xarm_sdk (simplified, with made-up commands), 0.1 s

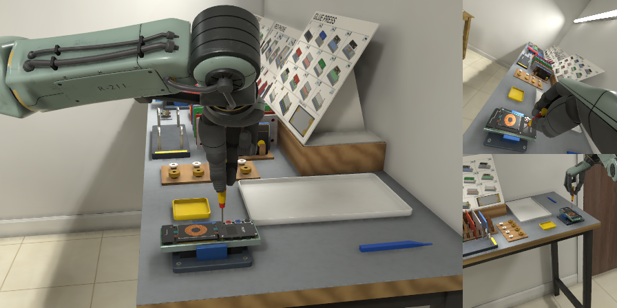R 570 -228 148, 6 14 -99, 62 77 15, 1, tips 21 45 149, 31 67 151, 8 63 149, -14 51 69. Base. Camera 245 -787 425, 49 80 -35, 85 -52 0
arm.set_servo_cartesian([570.0, -228.2, 148.2, 171.5, -2.0, 141.6])
arm.set_gripper_position(6)
arm.move_thumb(21.4, 44.9, 149.0)
arm.move_index(31.2, 66.8, 150.5)
arm.move_middle(8.1, 62.9, 149.5)
arm.move_ring(-13.7, 51.1, 69.5)
base.move(0.0, 0.0, 0.0)

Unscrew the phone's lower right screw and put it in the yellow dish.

arm.set_servo_cartesian([569.1, -226.2, 148.8, 171.3, -1.5, 123.5])
arm.set_gripper_position(0)
arm.move_thumb(21.5, 50.4, 147.6)
arm.move_index(29.5, 60.4, 148.4)
arm.move_middle(7.7, 63.2, 149.3)
arm.move_ring(-13.6, 51.2, 69.3)
base.move(-0.1, 0.0, 0.0)
